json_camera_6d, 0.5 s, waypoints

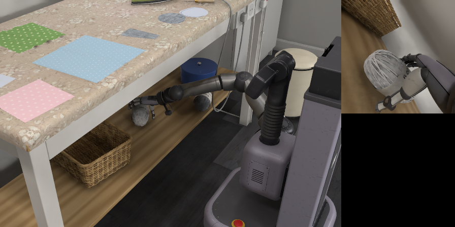R -136 -1 1825, -41 67 62, -90 -39 -17, 81, tips 13 -20 97, 18 97 99, 3 99 99, -11 101 95. Camera 1060, 0 -83 -56
{"arm": {"position": [-0.136, -0.001, 1.825], "rotation": [-0.132, 0.626, -0.768, -0.904, -0.395, -0.166], "gripper": 0.081, "thumb": [0.013, -0.020, 0.097], "index": [0.018, 0.097, 0.099], "middle": [0.003, 0.099, 0.099], "ring": [-0.011, 0.101, 0.095]}}

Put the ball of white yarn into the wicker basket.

{"arm": {"position": [-0.137, -0.001, 1.827], "rotation": [-0.128, 0.628, -0.768, -0.903, -0.394, -0.172], "gripper": 0.081, "thumb": [0.013, -0.015, 0.101], "index": [0.018, 0.092, 0.102], "middle": [0.003, 0.092, 0.103], "ring": [-0.011, 0.093, 0.100]}}
